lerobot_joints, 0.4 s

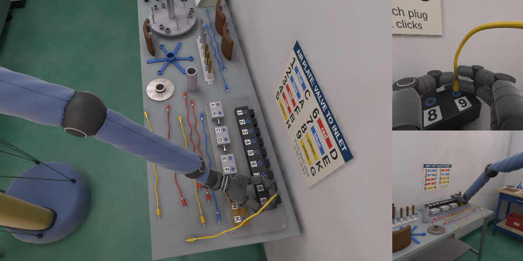R joints -11 74 -76 36 -10 -50 -83, -23 -1371 82, -18 -98 -5, -98 18 -4, 3, tips 0 -16 159, 15 7 161, -15 13 161. Torso joints 900. Base. Camera -268 -1114 1041, 47 6 -88, 11 -99 -1
{"j1.pos": -10.6, "j2.pos": 73.5, "j3.pos": -75.7, "j4.pos": 36.1, "j5.pos": -9.9, "j6.pos": -50.0, "j7.pos": -82.8, "grip.pos": 2, "thumb_x.pos": 0.0, "thumb_y.pos": -16.0, "thumb_z.pos": 159.2, "index_x.pos": 15.2, "index_y.pos": 6.8, "index_z.pos": 160.7, "middle_x.pos": -15.2, "middle_y.pos": 13.1, "middle_z.pos": 160.6, "t1.pos": 900.4, "forward.pos": 0.0, "left.pos": 0.0, "turn_left.pos": 0.0}

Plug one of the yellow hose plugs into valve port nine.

{"j1.pos": -10.6, "j2.pos": 73.2, "j3.pos": -75.8, "j4.pos": 35.8, "j5.pos": -9.8, "j6.pos": -49.9, "j7.pos": -82.9, "grip.pos": 0, "thumb_x.pos": 0.0, "thumb_y.pos": -12.2, "thumb_z.pos": 157.4, "index_x.pos": 15.2, "index_y.pos": 3.3, "index_z.pos": 158.8, "middle_x.pos": -15.2, "middle_y.pos": 9.9, "middle_z.pos": 159.2, "t1.pos": 900.3, "forward.pos": -0.1, "left.pos": 0.0, "turn_left.pos": 0.0}
